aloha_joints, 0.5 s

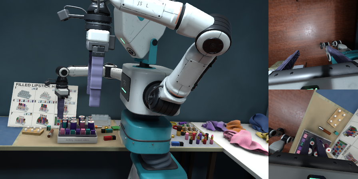R joints 84 77 -85 99 89 -88 5, 425 -445 924, 0 1 -100, 29 -96 -1, 25. L joints 13 136 9 100 140 -102 14, 306 398 1241, 0 0 -100, 0 -100 0, 128. Torso joints 375. Base. Camera 354 1068 1390, -22 -96 -18, -97 21 9
[0.221, 2.378, 0.161, 1.737, 2.442, -1.773, 0.238, 1.00, 1.459, 1.345, -1.492, 1.722, 1.547, -1.541, 0.080, 0.20, 0.375, 0.000, 0.000, 0.000]

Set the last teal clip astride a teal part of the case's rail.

[0.221, 2.378, 0.161, 1.737, 2.442, -1.773, 0.238, 1.00, 1.386, 1.227, -1.487, 1.264, 1.534, -1.457, -0.879, 0.22, 0.375, 0.000, 0.000, 0.000]
